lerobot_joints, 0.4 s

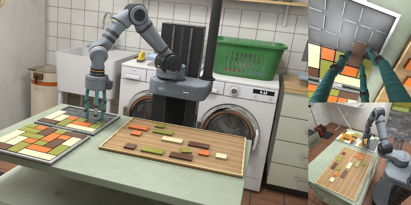R joints -5 50 35 111 -10 40 -114, 469 -235 30, 0 0 -100, -86 50 0, 62. Torso joints 704. Camera 1891 456 573, -92 -27 -27, -31 95 9
{"j1.pos": -5.2, "j2.pos": 49.7, "j3.pos": 34.8, "j4.pos": 110.7, "j5.pos": -10.4, "j6.pos": 39.8, "j7.pos": -114.5, "grip.pos": 48, "t1.pos": 703.9}

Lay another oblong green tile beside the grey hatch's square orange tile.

{"j1.pos": -5.3, "j2.pos": 49.3, "j3.pos": 33.9, "j4.pos": 110.6, "j5.pos": -10.8, "j6.pos": 41.0, "j7.pos": -114.4, "grip.pos": 53, "t1.pos": 703.9}
